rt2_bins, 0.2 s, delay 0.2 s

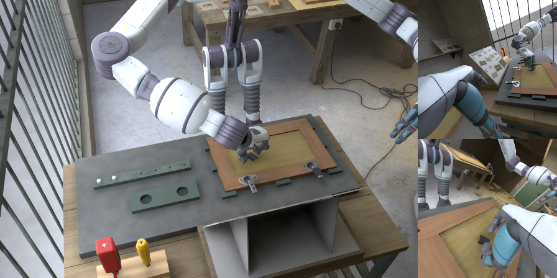R 589 -138 67, -3 8 -100, -40 91 8, 14, tips 25 34 133, 26 83 135, 8 54 93. L 712 318 192, -4 -42 -91, -55 76 -33, 119, tips 21 14 152, 30 -130 154, 6 -130 154. Base. Camera 1407 -522 1078, -67 18 -72, 26 96 0

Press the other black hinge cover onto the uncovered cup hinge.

0 128 128 123 128 128 128 225 128 128 128 128 128 128 128 128 128 128 128 128 128 128 128 0 128 128 128 128 128 128 128 128 128 128 128 128
